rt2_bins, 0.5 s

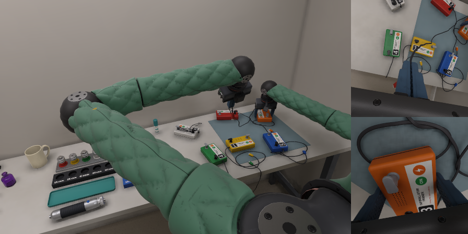R 1006 -368 20, 22 -9 -97, 37 93 0, 80. L 704 7 344, 45 -9 -89, 4 -99 12, 1. Camera -66 406 845, 82 -18 -54, -26 -96 -8

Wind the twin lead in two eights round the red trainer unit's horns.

0 128 128 156 128 128 128 97 128 128 128 128 128 128 255
